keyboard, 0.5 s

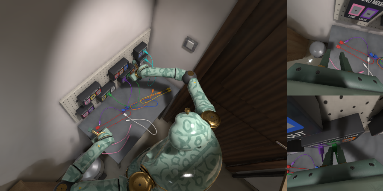R 18 1094 718, -43 84 32, 64 3 77, 14. L -177 1110 268, -37 87 33, 66 -1 75, 30. Base. Camera 2103, 10 89 45, 99 -11 0

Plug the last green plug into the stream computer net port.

R> d1 f2 i3 q1 j2 x14
